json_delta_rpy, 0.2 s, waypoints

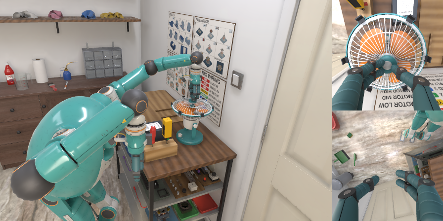R 361 -362 331, 1 0 -100, -17 99 -1, 36, tips 0 -27 145, 12 26 147, -12 26 146. L 545 368 286, 0 1 -100, -37 93 1, 13, tips 0 15 145, 12 -15 147, -12 -14 147. Base. Camera 484 -912 821, -7 89 -44, 100 9 3

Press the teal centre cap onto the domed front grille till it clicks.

{"right": {"position": {"x": 0.0, "y": -0.1, "z": 0.0}, "thumb": {"thumb_x": 0.0, "thumb_y": 0.0, "thumb_z": -0.1}, "index": {"index_x": 0.0, "index_y": -0.3, "index_z": -0.7}, "middle": {"middle_x": 0.0, "middle_y": -0.3, "middle_z": -0.1}}, "left": {"position": {"x": 0.0, "y": -0.1, "z": -2.7}, "grip": 0.11, "thumb": {"thumb_x": 0.0, "thumb_y": 0.7, "thumb_z": 0.2}, "index": {"index_x": 0.0, "index_y": -0.6, "index_z": 0.2}, "middle": {"middle_x": 0.0, "middle_y": -0.5, "middle_z": 0.3}}}
